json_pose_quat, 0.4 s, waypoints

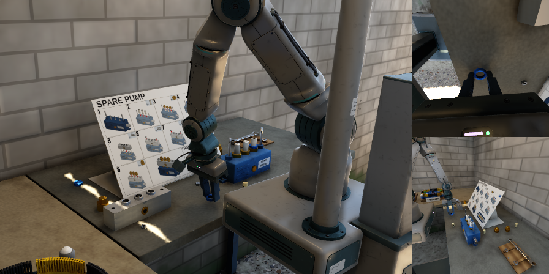R 301 145 36, 4 -25 -97, 99 12 1, 26. Base. Camera -537 845 587, 74 -59 -33, -61 -79 4
{"arm": {"position": [0.301, 0.145, 0.036], "rotation": [0.101, 0.657, 0.742, -0.082], "gripper": 0.026}, "base": [0.000, 0.000, 0.000]}

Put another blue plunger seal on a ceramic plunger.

{"arm": {"position": [0.325, 0.098, 0.125], "rotation": [0.102, 0.658, 0.742, -0.083], "gripper": 0.015}}
